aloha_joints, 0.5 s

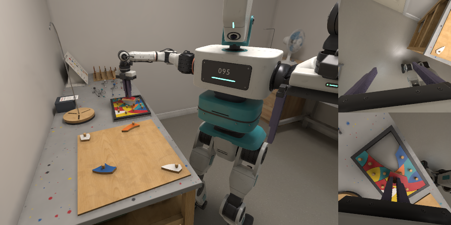R joints 98 129 -91 99 -94 96 134, 120 -661 106, 0 0 -100, -27 96 0, 13. L joints -22 132 38 100 129 -90 32, 409 317 311, 0 0 -100, 0 -100 0, 128. Torso joints 337. Base. Camera 850 295 573, -69 -57 -46, -63 78 -2
[-0.391, 2.298, 0.659, 1.751, 2.247, -1.579, 0.564, 1.00, 1.712, 2.255, -1.591, 1.729, -1.641, 1.672, 2.345, 0.10, 0.337, 0.000, 0.000, 0.000]

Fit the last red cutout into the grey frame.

[-0.390, 2.300, 0.660, 1.747, 2.250, -1.583, 0.563, 1.00, 1.708, 2.328, -1.558, 1.379, -1.685, 1.666, 2.467, 0.00, 0.335, 0.000, 0.000, 0.000]
